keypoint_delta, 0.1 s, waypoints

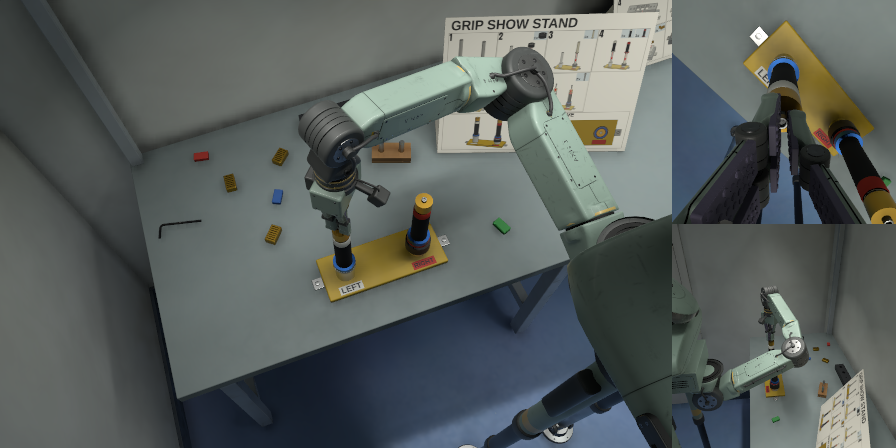R -46 860 471, -1 100 0, 40 0 92, 4. Base. Camera 1893, -5 88 48, 100 6 0

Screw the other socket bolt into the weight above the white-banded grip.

R500503500502499504499499495 B500500500
